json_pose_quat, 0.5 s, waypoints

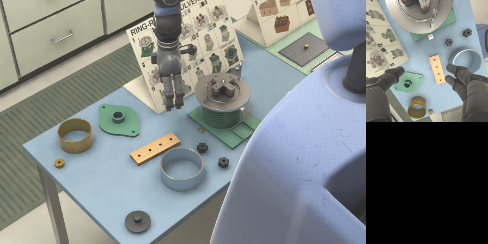R 753 -137 184, -1 -1 -100, -94 35 0, 100, tips 0 -66 177, 15 55 178, -15 56 178. Base. Camera -312 582 1360, 57 -41 -71, -58 -82 1
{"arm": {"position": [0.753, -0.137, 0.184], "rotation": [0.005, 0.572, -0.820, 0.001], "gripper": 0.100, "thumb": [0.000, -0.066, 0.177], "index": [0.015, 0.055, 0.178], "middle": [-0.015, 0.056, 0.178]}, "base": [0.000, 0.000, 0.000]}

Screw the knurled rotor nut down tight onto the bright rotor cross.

{"arm": {"position": [0.787, 0.003, 0.179], "rotation": [0.001, 0.656, -0.755, 0.001], "gripper": 0.071, "thumb": [0.000, -0.049, 0.177], "index": [0.015, 0.043, 0.178], "middle": [-0.015, 0.043, 0.178]}}
